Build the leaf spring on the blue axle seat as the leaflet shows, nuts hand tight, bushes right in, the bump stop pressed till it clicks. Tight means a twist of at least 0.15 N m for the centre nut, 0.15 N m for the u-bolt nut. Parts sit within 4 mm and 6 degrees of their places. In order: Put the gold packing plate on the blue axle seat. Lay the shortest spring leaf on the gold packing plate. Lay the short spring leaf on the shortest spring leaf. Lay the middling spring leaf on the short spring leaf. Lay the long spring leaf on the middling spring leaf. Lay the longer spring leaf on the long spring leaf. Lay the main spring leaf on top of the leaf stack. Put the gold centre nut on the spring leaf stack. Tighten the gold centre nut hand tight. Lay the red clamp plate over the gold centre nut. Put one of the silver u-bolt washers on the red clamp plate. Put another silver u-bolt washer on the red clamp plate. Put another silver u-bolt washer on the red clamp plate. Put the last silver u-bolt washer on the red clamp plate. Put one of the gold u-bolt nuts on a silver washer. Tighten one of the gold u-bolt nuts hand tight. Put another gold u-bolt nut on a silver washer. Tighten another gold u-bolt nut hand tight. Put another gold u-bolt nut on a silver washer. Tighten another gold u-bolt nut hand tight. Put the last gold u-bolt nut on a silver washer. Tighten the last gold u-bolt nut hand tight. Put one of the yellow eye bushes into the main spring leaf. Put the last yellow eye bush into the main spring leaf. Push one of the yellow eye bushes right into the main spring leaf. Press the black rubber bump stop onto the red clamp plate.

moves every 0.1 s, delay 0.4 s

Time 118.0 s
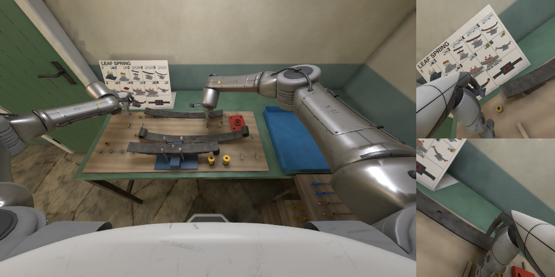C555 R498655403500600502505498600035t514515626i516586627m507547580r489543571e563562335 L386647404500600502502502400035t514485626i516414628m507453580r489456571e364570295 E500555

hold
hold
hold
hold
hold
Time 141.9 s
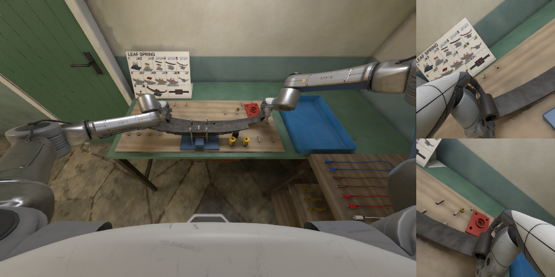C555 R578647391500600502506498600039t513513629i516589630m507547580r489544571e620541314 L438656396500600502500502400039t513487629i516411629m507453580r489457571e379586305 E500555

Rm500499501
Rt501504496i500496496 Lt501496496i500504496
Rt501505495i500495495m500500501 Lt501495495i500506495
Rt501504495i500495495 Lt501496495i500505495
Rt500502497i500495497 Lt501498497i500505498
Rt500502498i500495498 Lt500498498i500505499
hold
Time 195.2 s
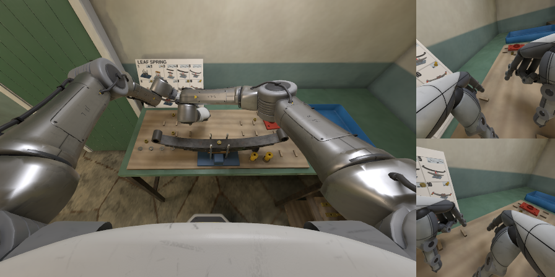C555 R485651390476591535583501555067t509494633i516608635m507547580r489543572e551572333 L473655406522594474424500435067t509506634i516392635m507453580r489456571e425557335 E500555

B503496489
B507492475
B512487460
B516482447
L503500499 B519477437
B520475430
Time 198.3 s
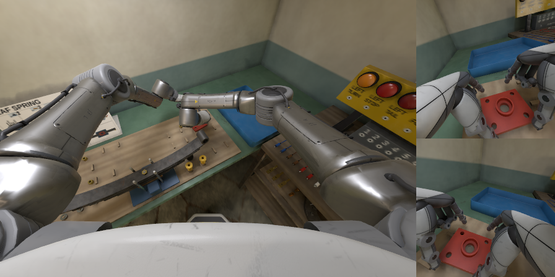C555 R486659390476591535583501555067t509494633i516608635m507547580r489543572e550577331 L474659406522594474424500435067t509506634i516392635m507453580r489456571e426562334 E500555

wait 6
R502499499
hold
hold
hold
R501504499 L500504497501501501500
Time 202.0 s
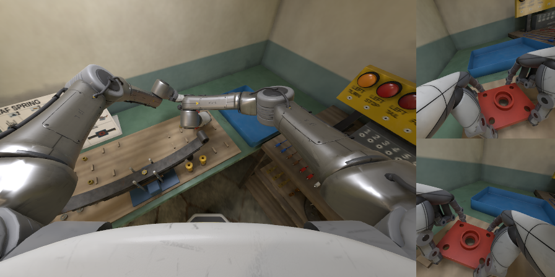C555 R487658389475590535582501557058t510500634i516601635m507548568r489546560e552575332 L474656404522594475425500434058t510499634i517398636m507452568r489454561e419560333 E500555

R504488495500496499500t502547494 L502489491500497500500t502456495
R504488494500496500500t502547494 L502487491500497499500t502456495
R505487494500496500500t502547494 L502487490499497499500t503456495
R505487494500496500500t502547494 L502487490499497500500t503456495
R505487494500496500500t502547494 L502488490500496500500t503456495
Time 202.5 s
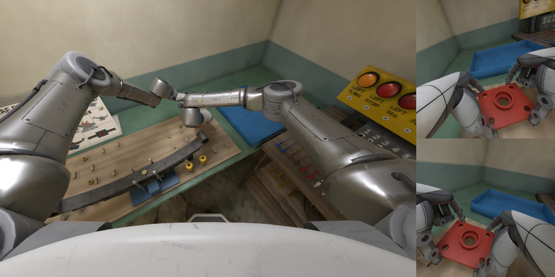C555 R488653386474591533579500561058t510500634i517601635m507549568r489547560e556571333 L475651401524594477429500429058t510499634i517398636m507452568r489453560e414553332 E500555

R505486494500496500500t503547494 L503487490500496500500t503456495
R505486493500495499500t502547494 L502487489499496499500t503456495
R505486493500495499500t502547494 L503486489499496499500t502456495
R505485493500495500500t503547494 L503486489500496500500t502456495
R505484493500495500500t503547494 L503486489500496500500t503456495
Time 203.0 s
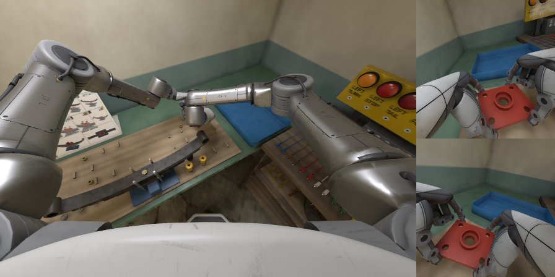C555 R490647384472591531575500566058t510500634i517601635m507549568r489547560e562567334 L475646398526594478435501424057t510499634i517398636m507452568r489453560e408546330 E500555

R505484493500495500500t503547494 L503485488500496500500t502456495
R506484492500495499500t503547494 L503485487499496499500t503456495
R506484492500494499500t503547494 L503485487499495499500t503456495
R506483493500494500500t503547494e514492499 L503485488500495500500t503456495
R505483493500495500500t503547494 L503485488500495500500t503456495
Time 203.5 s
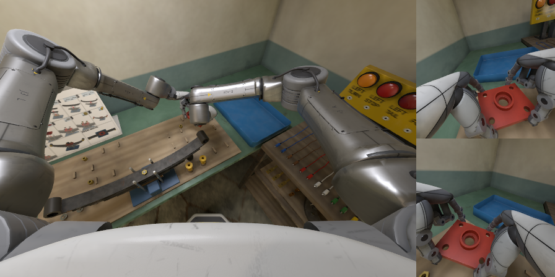C555 R493641380470591528569500573058t510500634i517601635m507549568r489547560e568561335 L477639393529594480441501419057t510499634i517398636m507452568r489453560e401541328 E500555

R506483492500495500500t503547494 L504485487499496500500t503456495
R506483492500494499500t503547494 L504484487499496499500t502456495
R506483492500494499500t503547494 L504484487500495499500t503456495
R505482492500494500500t503547494 L503484486500495500500t503456495
R506480491500494500500t503547494 L503483486499495500500t503456495
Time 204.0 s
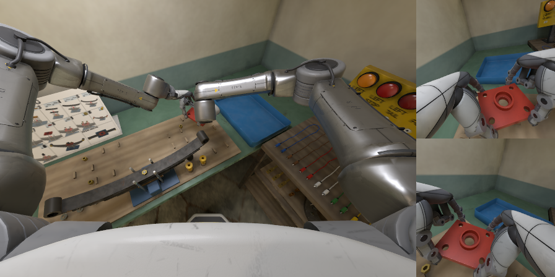C555 R495634377469592525561500579058t510500634i517601635m507549568r489547560e574556334 L478633388532593483450501414057t510499634i517398636m507452568r489453560e396537325 E500555

R507480491500493499500t503547494 L505483486499494499500t503456495
R507480491500493499500t503547494 L505483485500494499500t503456495
R506480491500493500500t503547494 L504482485500494500500t502456495
R506480491500493500500t503547494 L504482485499494500500t502456495
R506480490500493499500t504547494 L505482484499494499500t502456495
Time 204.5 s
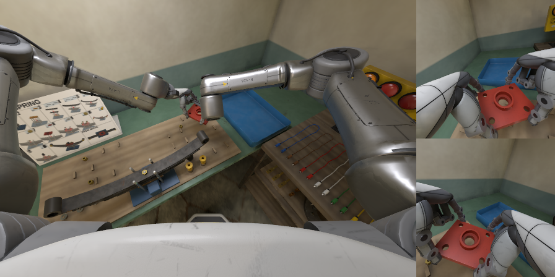C555 R498626373467592521552499585058t510500634i517601635m507549568r489547560e581549334 L480625382535593486459501409057t510499634i517398636m507452568r489453560e390533321 E500555

R506480490500493499500t504547494 L505482484499494499500t502456495
R506481491500493500500t504547494 L504482484499494500500t502456495
R506483490499493500500t504547494 L505484484499494500500t502456495
R507485490499492499500t504547494 L505488483500494500500t502456495
R507488490500492499500t504547494i502453494 L505491483500493499500t503456495
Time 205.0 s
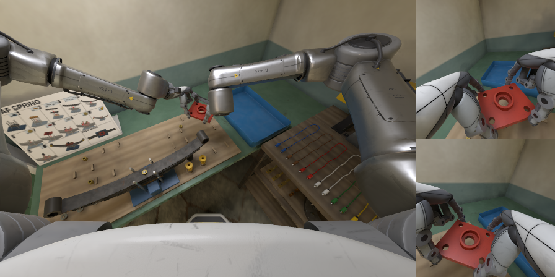C555 R501618368466593517541499591058t510500634i517601635m507549568r489547560e588542331 L481617375538592490471501404057t510499634i517398636m507452568r489453560e386529318 E500555

R506492490500492500500t504547494 L505494483499493499500t503456495
R506495490500493500500t504547494 L505496484499494499500t503456495
R506497491500493499500t504547494 L505498484499494500500t502456495e504502503
R506498491500493499500t504547494 L505500484500493500500t502456495e505503504
R506499490500493499500t504547494 L505501483500493500500t502456495
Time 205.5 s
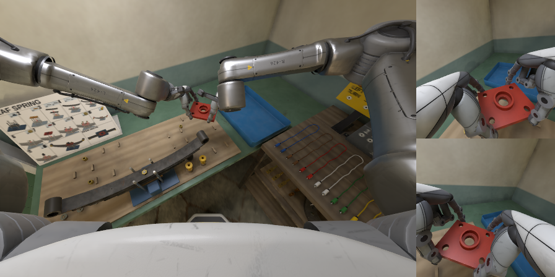C555 R504612363465593511529499596059t510500634i516601635m507549568r489547560e595536328 L484612367540592494484501401057t510499634i517398636m507452568r489453560e384529316 E500555

R506499490500493500500t504547494 L505501483499494499500t502456495
R506499491499493500500t504547494 L505501484499494499500t503456495
R505499491499493500500t504547494 L505501485500494500500t503456495
R504499493500494499500t504547494 L504500487500495500500t503456495
R504499494500496499500t504547494 L503499489500496500500t503456495
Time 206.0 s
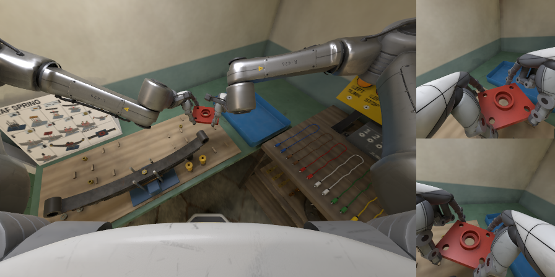C555 R506612359465594506516499599059t510500634i516601635m507549568r489547560e601535325 L486612360541591499497500400057t510499634i517398636m507452568r489453560e385531317 E500555

R502498496500498500500t504547494 L502499493t503456495
R501498498t504547494 Lt503456495
Rt504547494 L500498498t503456495
Rt504547494 Lt503456495
Rt504547494 Lt503456495
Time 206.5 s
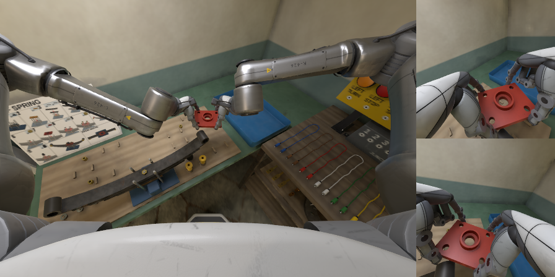C555 R508613356466594502507500600059t510500634i516601635m507549568r489547560e605534323 L488613355542591502506500400057t510499634i517398636m507452568r489453560e387534319 E500555

Rt504547494 Lt503456495 B497500507
Rt504547494 Lt503456495 B491501521
Rt504547494 Lt503457495 B483503536
Rt504547494 Lt503457495 B477504549
Rt504547494 Lt503457495 B472504560
Rt504547494 Lt503457495 B469503569
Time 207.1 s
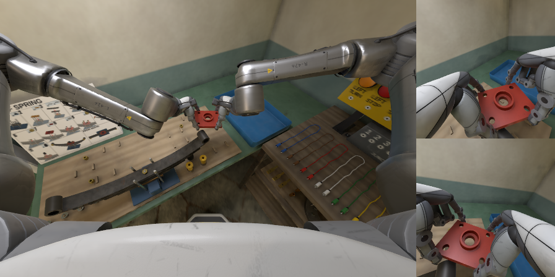C555 R508614355465594502507500600059t510500634i516601635m507549568r489547560e604534322 L488613355541591502506500400057t511498634i517398636m507452568r489453560e386534318 E500555

Rt504547494 Lt503457495 B467503574
Rt504547494 Lt503457495 B466504576
Rt504547494 Lt503457495 B466504574
Rt504547494 Lt503457495 B469504568
Rt504547494 Lt503457495 B472503561
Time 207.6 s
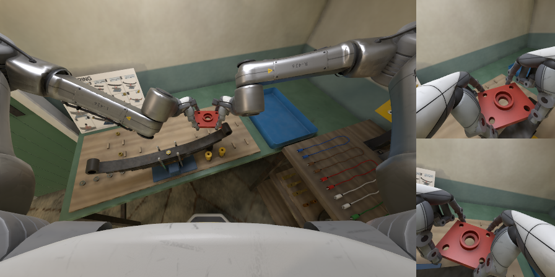C555 R508613355465594502507500600059t510500634i516601635m507549568r489547560e606534323 L488613355542591502506500400057t511498634i517398636m507452568r489453560e387534319 E500555

Rt503547494 Lt503457495 B478503550
Rt503547494 Lt503457495 B484502536
Rt503547494 Lt503457495 B491502520
Rt503547494 Lt503457495
Rt503547494 Lt503457495
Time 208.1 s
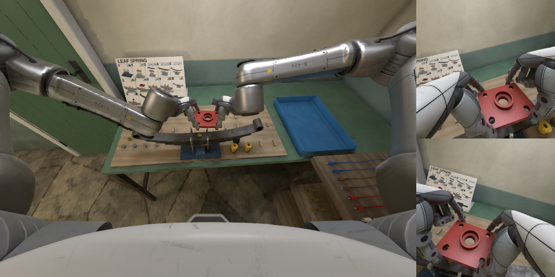C555 R508613356466594502507500600059t510500634i516601635m507549568r489547560e606535324 L488613355542591502506500400057t511498634i517398636m507452568r489453560e388534320 E500555

Rt503547494 Lt503457495
Rt503547494 Lt503457495
Rt503547494 Lt503457495
Rt503547494 Lt503457495
Rt503547494 Lt503457495
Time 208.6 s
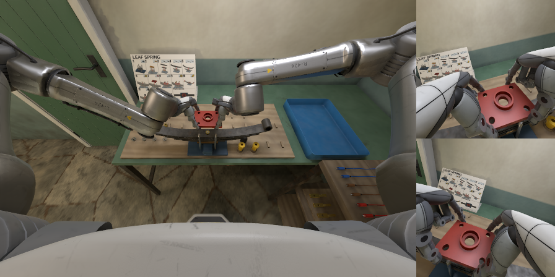C555 R508613356465594502507500600059t510500634i516601635m507549568r489547560e605535323 L488613355541591502506500400057t511498634i517398636m507452568r489453560e387534319 E500555

Rt503547494 Lt503457495
Rt503547494 Lt503457495
Rt503547494 Lt503457495
R500498498t503547494 L500498498500500500500t503457495
R500504498t503547494 L499504498t503457495
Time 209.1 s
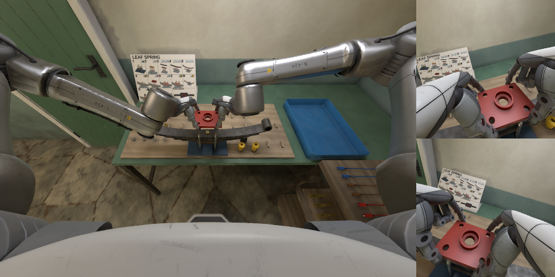C555 R508613356465594502507500600059t510500634i516601635m507549568r489547560e605535323 L488613355541591502506500400057t511498634i517398636m507452568r489453560e387534319 E500555

R500512499500500500500t503547494 L499513499t503457495
R499521500t503547494 L499522500t503457495
R499526501499500500500t503547494e498512503 L499526500t503457495e503522504
R500524500t503547494e496517504 L499524500t503457495e502519502
R500518499t502547494 L499519499499500500500t503457495e501516502
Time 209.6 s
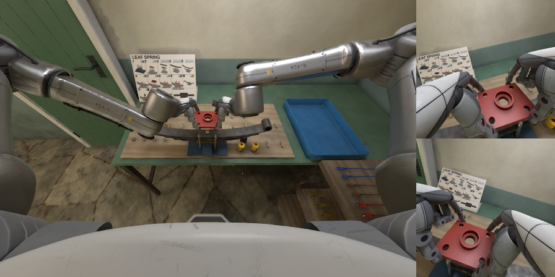C555 R508616356465594502506500600058t510500634i516601635m507549568r489547560e605537324 L488616355541591502506500400057t511498634i517398636m507452568r489453560e387537320 E500555

R500510498t502547494 L500510498t503457495e501510501
Rt502547494 Lt503457495i502547494e500503501
Rt502547494i504453494 Lt503457495
Rt502547494 Lt503456495
Rt502547494 L499498498t504456495i503546495
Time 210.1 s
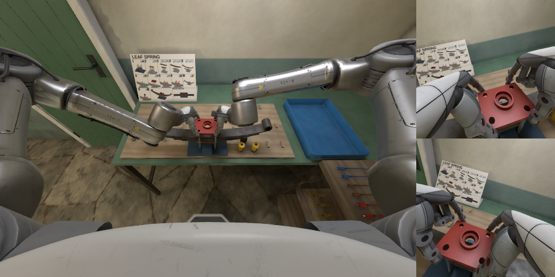C555 R508628356465594501506501600058t510500634i516601635m507549568r489547560e603545325 L487628356541591501506498400057t511498634i517398636m507452568r489453560e388546321 E500555

Rt502547494 Lt503456495
Rt502547494 Lt503456495
Rt502547494 Lt503456495
Rt502547494 Lt503456495
Rt502547494 Lt503456495
Rt502547494 Lt503456495
R500497499501500499500t502547494 L500498499500501499500t503456495
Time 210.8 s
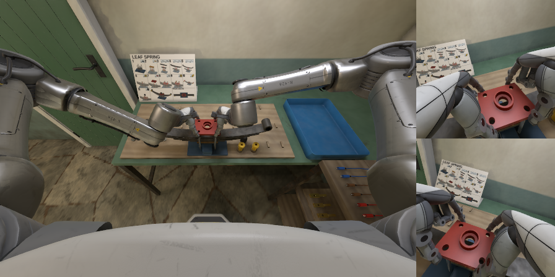C555 R508628356465594501506501600058t510500634i517601635m507549568r489547560e603544325 L487628356541591501506499400058t510499634i516398636m507452568r489453560e387546321 E500555

R500497498501501498500t502547494 L500499498501501498500t503456495
R500499498t502547494 L499501498t503456495
R500502498t503547494 L500503498t503456495
R500504499t503547494 L500504498500501499500t503456495
R501504499501500499500t503547494 L500504498t503456495e500504500
R500503498t503547494 L500504498t503456495e502504501
R500503498t503547494 L500503498t503456495e502504501
R501503498t503547494 L500503498t503456495e502504501
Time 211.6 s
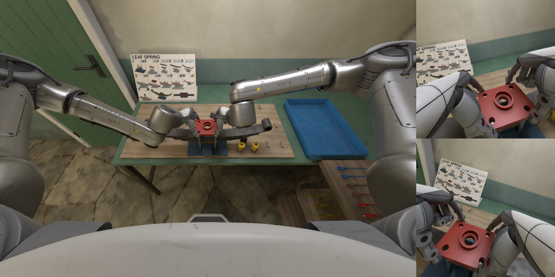C555 R508629356467594502507501600058t510500634i517601635m507549568r489547560e602545326 L487629356543590502506499400058t510499634i516398636m507452568r489453560e386549320 E500555

R501504499t503547494 L500504498t502456495e502504501
R501504499t503547494 L500504499t502456495e502503501
R500503499t503547494 L500503499t502456495e503505501
R500503498t503547494 L500503498t502456495e503505501
R500503498t503547494 L500504498t502456495e502503501
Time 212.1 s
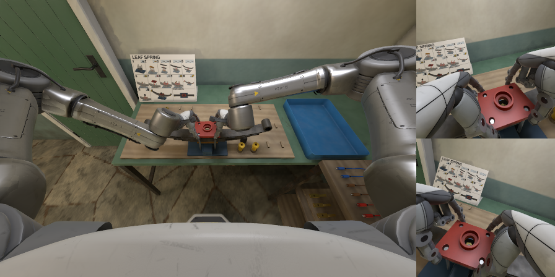C555 R508632356468595502507500600058t510500634i517601635m507549568r489547560e601548326 L487633356544590502505499400058t510499634i516398636m507452568r489453560e387552320 E500555

R500503499t503547494 L500504498t502456495
R501504499t503547494 L500503498t502456495
R501504498t503547494 L500503498t502456495
R500503498t503547494 L500504498t502456495
R500503499t503547494 L500504498t502456495
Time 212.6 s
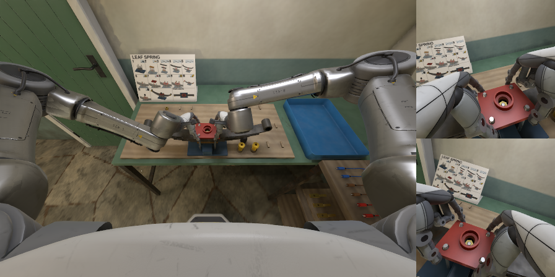C555 R508635356468595502507500600058t510500634i517601635m507549568r489547560e600550326 L487636356544590502505500400058t510499634i516398636m507452568r489453560e387554320 E500555

R500503499t503547494 L500503499t502456495
R501501499t503547494 L500501499t502456495
Rt503547494 L500500498t502456495
Rt503547494 Lt502456495
Rt503547494 Lt502456495
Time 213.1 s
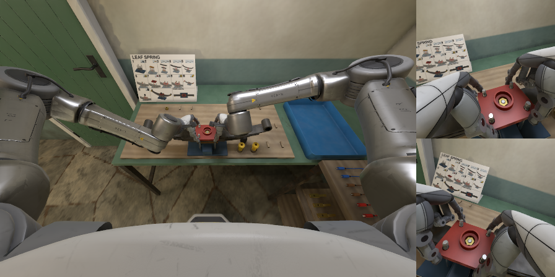C555 R508639356468595502507500600058t510500634i517601635m507549568r489547560e600552327 L487639356544590502505499400058t510499634i516398636m507452568r489453560e387557320 E500555

Rt503547494 Lt502456495
Rt503547494 Lt502456495
Rt503547494 Lt502456495
Rt504547494 Lt502456495
R500498499t504547494 L500498499t502456495
Rt504547494 Lt502456495
Rt504547494 Lt502456495
Rt504547494 Lt502456495
Rt504547494 Lt502456495i503547494
Rt504547494 Lt502456495
Rt504547494 Lt501456495i503546495
Rt504547494 Lt501456495
Rt504547494 Lt501456495
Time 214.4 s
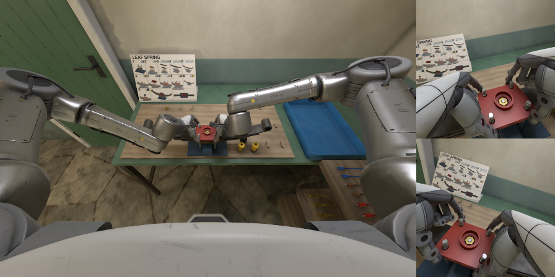C555 R508639356468595502507500600058t510500634i517601635m507549568r489547560e600553327 L487639356544590502505499400058t510499634i517398636m507452568r489453560e387557320 E500555

R500499499500500500500t502529499i501471499 L500499498500500500500t500473500i501529500
Rt500505501i500495501 Lt500495501i500505501
Rt500499500i500501500 Lt500501500i500499500
hold
Ri500501500 L500499499t500501500i500500501
Rt500501500 Li500500501
Rt499497500i500504500 Lt499503500i500498500
Rt499494500i500506500m500499505r500498504 Li500498500
Rt499495500m500499506r500499505 Li500498500
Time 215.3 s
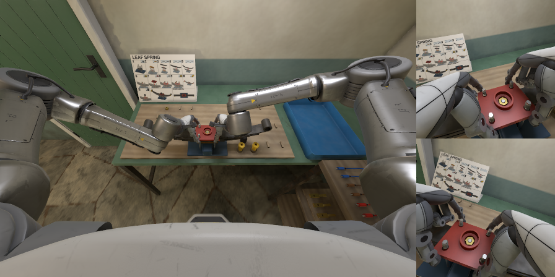C555 R508639356468595502507500600063t510497633i517603635m507549568r489547560e600552327 L487639356544590502505499400062t510501634i517395635m507452568r489453560e387557320 E500555

Rt500499500i500501500m500500506r500499506 Lt500501500m500501503r500501503
R500498498m500500506r500499506 L501496499t500501500m500500506r500501505
R500495499m500499505r500499505 L501490499t500501500i500499500m500501508r500501506
R500492499m500499504r500498504 L498482499t500499500m500500509r500503508
R500487499r500499502 L493475499500500501500t501495500i500503500
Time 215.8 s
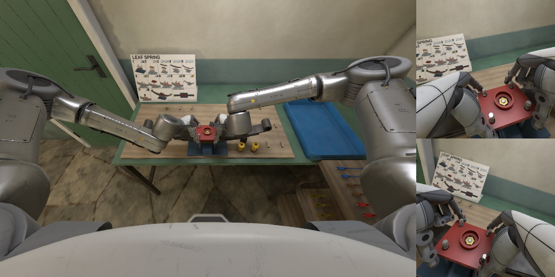C555 R508639356468595502507500600070t509492633i517610635m507548574r489545565e600553327 L487639356544590502505499400066t510505634i517392636m507452569r489453561e387557320 E500555

R501483499m500500502 L484474500500499502500t502492500i500507500e489472495
R503482499 L469479502500497504500t502490500i500510500m500500501e483470488
R507483499500498499500 L457484503500497506500t502491498i500510499e477472481
R513484500500497498500 L450486503499497507500t502491494i500510495e476471477
R518486500500496497500i499500500 L448486503499496508500t502491491i499510492
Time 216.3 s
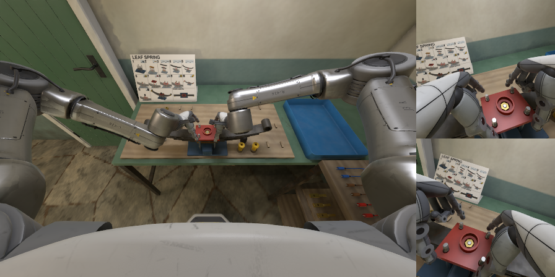C555 R508634356468595502507500600068t509493633i517609635m507547580r489543571e601549327 L484630356543590502506499400059t510500634i517396636m507453580r489457571e384549319 E500555

R524487501501496497500 L448486503499496508500t503490490i500509490
R528488501501495496500 L449487504499496508500t502490494i500509493
R530488501501495496500 L449486504499496508500t502490497i501509496e482476473
R530488501500495496500 L449486503499496508500t499499502i500504500e484477473
R530488501500495496500 L448486503500496508500t498507503i500501499e485480472
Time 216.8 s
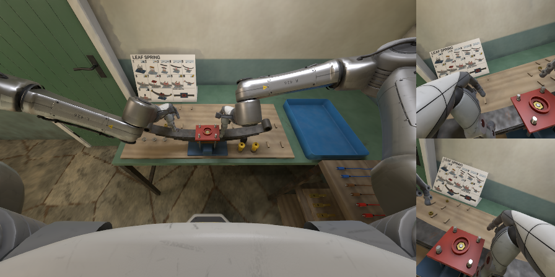C555 R515626357471596501502499600069t509493633i516609635m507547581r489543571e608541323 L458623358532595504513500401034t514484625i516414628m507453580r489457571e371535306 E500555

R529488501500494495500 L448487503500496508500t499505499i500503499e487483473
R529488501500494495500 L448487504499496508500t500499497
R529487502501494496500 L449488504499496508500t501495497
R530488502501495496500 L448492504499496508500t501495499i500501500
R530488501500495496500 L448496504500496508500t501496500
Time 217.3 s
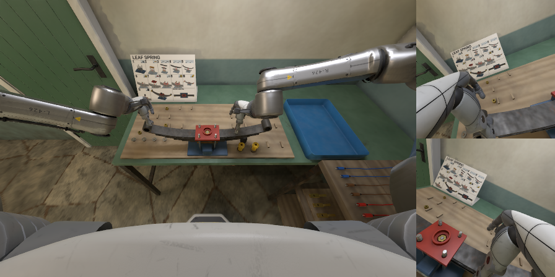C555 R531621358479598500492498600069t509493633i516609635m507547581r489543571e619531314 L430616361518598505520501402029t514483625i517422623m507453580r489457571e361524290 E500555

R530489501500495496500 L448502504500495508500t501496500
R529488501501494496500 L452512503500496507500t500493499i501508498m500500499r500499499
R529488501501494495500e512486480 L463528503500497505500t500500501i500500501m500501500r500500501
R530488501500495495500e509486481 L476542502500498504500t500500501i500498501m500500501r500500501
R530489502500495496500 L489550500t500501500m500500501
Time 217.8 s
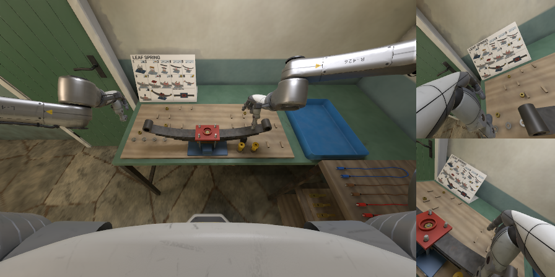C555 R547615359486599499482498598069t509493633i516609635m507547581r489543571e628523302 L402614364505600504527503404021t515476622i517424623m507453580r489457571e355521277 E500555

R529489501500495496500 L498553499
R527489501500495496500 L502554499
R523491500500495497500 L502553499
R520492500500496497500 L501549498e507534519
R516493500501497498500 L501542498e507529516
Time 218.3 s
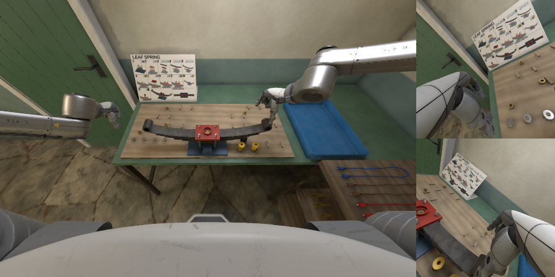C555 R562608360495600500472499596069t509493633i516609635m507547581r489543571e634517291 L390635365499600503529503404019t516474622i517424624m507453581r489457572e355532282 E500555

R512495500501498498500 L501532499
R509497499 L501521499
L501509499
hold
hold
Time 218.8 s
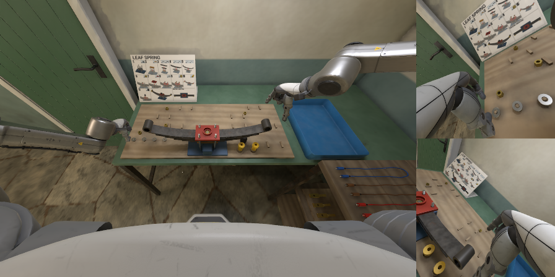C555 R572605361500600501466499594069t509493633i516609635m507547581r489543571e638516284 L390660365499600503529503404019t516474622i517424624m507453581r489457572e358548290 E500555

hold
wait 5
R499500498 L499499500
hold
L500499500
hold
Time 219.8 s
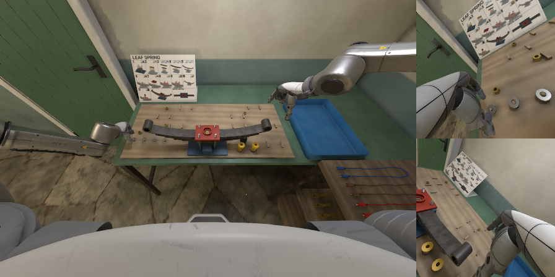C555 R573605361500600500466500594069t509493633i516609635m507547581r489543571e638516283 L391662365499600504529504404019t516474622i517424624m507453581r489457572e358550290 E500555

hold
L500505499
L501510499
L501512499
L500510499
L500506499
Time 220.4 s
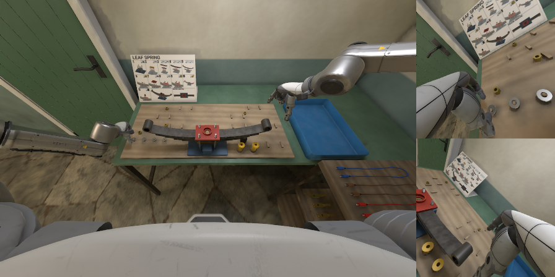C555 R573605361500600500466500594069t509493633i516609635m507547581r489543571e638516283 L390663365499600504529504404019t516474622i517424624m507453581r489457572e358551291 E500555

hold
hold
Lt500499501i500502500
Lt501495501i501505500
Lt501495500
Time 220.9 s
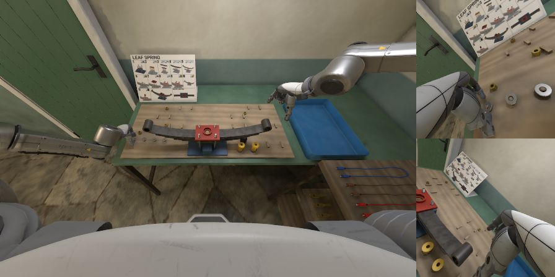C555 R573605361500600500466500594069t509493633i516609635m507547581r489543571e638516283 L391667365499600504529504404019t516474622i517424624m507453581r489457572e359555291 E500555

Lt501495500i500505500
Lt501495500i500505500
Lt501495500i500505500
Lt501495500i501506500
Lt500499500i500501500
Lt500496498i500503498m500500499r500500499
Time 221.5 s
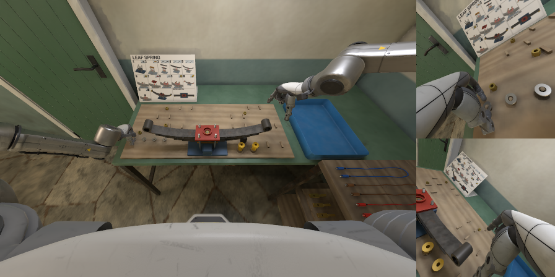C555 R573605361500600500466500594069t509493633i516609635m507547581r489543571e638516283 L391667365499600504529504404009t517468622i518431624m507453580r489457572e359555291 E500555

Lt501494498i501505497m500500497r500500497
Li501506497m500500496
Lt500492498i501508497r500500497
Lt501491497m500500497r500500497
Lt501491497m500500497r500500497
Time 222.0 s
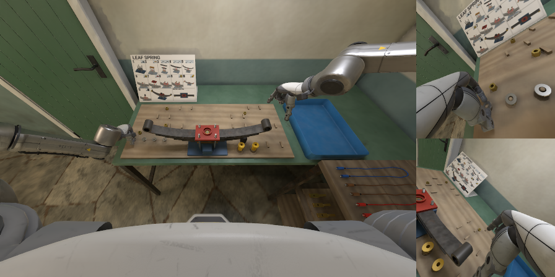C555 R573605361500600500466500594069t509493633i516609635m507547581r489543571e638516283 L391667365499600504529504404006t517465622i518433624m507453579r489457570e358555291 E500555

Lt501491497i502509497m500500497r500500497
L500498499t501491497m500500497r500499497
L500492499
L500485499t501491497m500500497r500499497
L500479499e499484500
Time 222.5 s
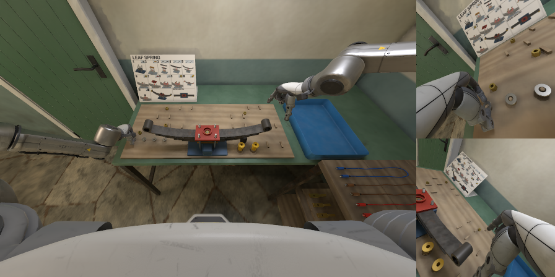C555 R573605361500600500466500594069t509493633i516609635m507547581r489543571e638516283 L391667365499600504529504404006t517465623i518433624m507453574r489457565e358555291 E500555

L500476499t501491497m500499497r500499498
L500467500
L500460499
L501453499499500500500t501491497i501509496m500499499r500498499e497468490
L501450499e498466489
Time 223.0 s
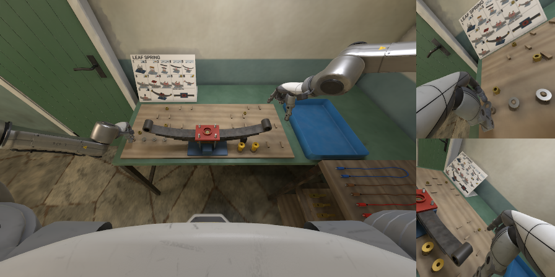C555 R573605361500600500466500594069t509493633i516609635m507547581r489543571e638516283 L391660365499600504529504404006t517465623i519433624m507453570r489455561e357548290 E500555

L501448499e499467488
L500448499
L500449499
L501449500
L502448500
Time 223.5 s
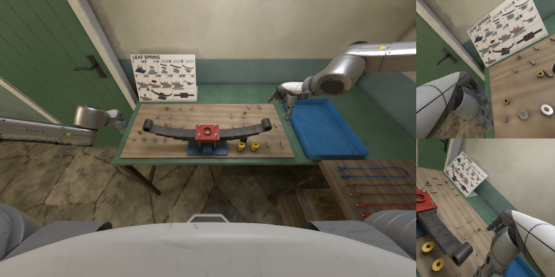C555 R573605361500600500466500594069t509493633i516609635m507547581r489543571e638516283 L391636365499600504529504404007t517465623i519433624m507451568r489453560e355532282 E500555

L507451499e502479489
L521465499500498501500e507485505
L537481499500497501500e512490522
L547497500499497501500
L550507501499497501500
